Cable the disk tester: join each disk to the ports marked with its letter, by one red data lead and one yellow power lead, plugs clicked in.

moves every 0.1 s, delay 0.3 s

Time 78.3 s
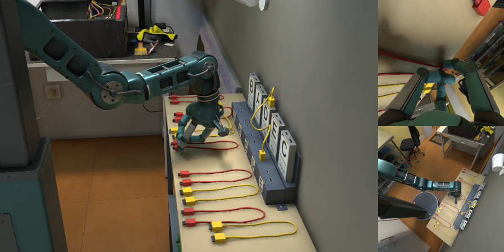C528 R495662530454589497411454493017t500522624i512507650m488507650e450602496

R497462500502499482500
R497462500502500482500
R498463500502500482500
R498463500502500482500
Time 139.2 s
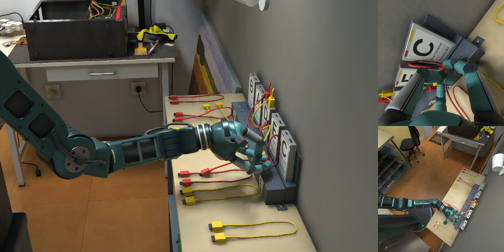C528 R544647488587550507451587496017t500522624i512507650m488507650e439611442

R499504504489501499500
R501504502
R501504501502500501500
R501503501505500501500
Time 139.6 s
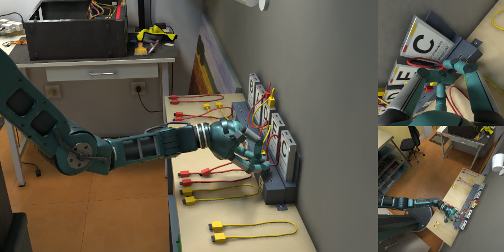C528 R544648489587550500451586486017t500522625i512507650m488507650e440610444

R501503499510500501500
R501504498513500502500
R501505498
R501506499502499501500
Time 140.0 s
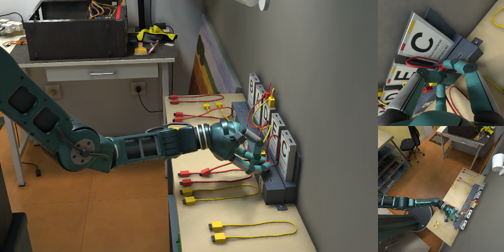C528 R544649489587550502451586489017t500522624i512507650m488507650e441609445

R501508500498499500500
R501510500497500500500
R502512500
R503512500
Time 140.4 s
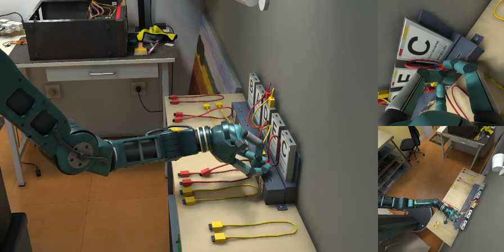C528 R544649488586550507450587497017t500522624i512507650m488507650e441610444

R503512500
R502510500
R500510500
R498510500
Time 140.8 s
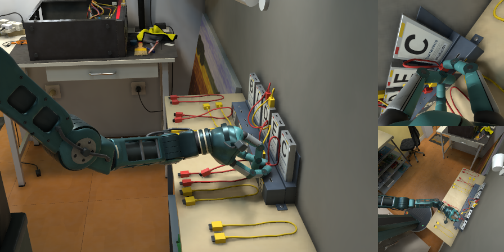C528 R545650488587549506451587495017t500522625i512507650m488507650e442609445

R498510500
R499510500
R502510500m520489487
R504511500
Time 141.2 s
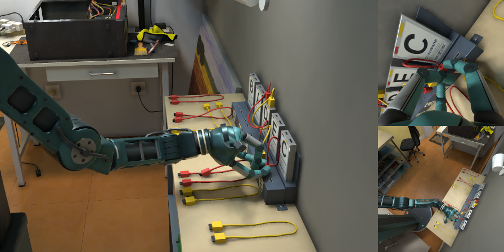C528 R544650488587549505451587495017t500522624i512507650m488507649e442609445

hold
hold
R501511500
R499511500
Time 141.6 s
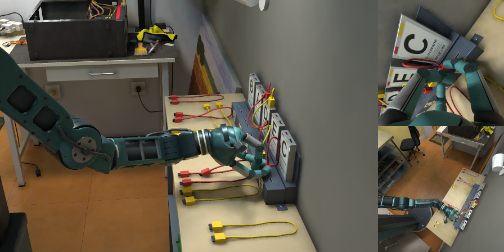C528 R545650488587549506451587495016t500522625i512507649m488507649e442608445

hold
hold
R501512500
R504512500
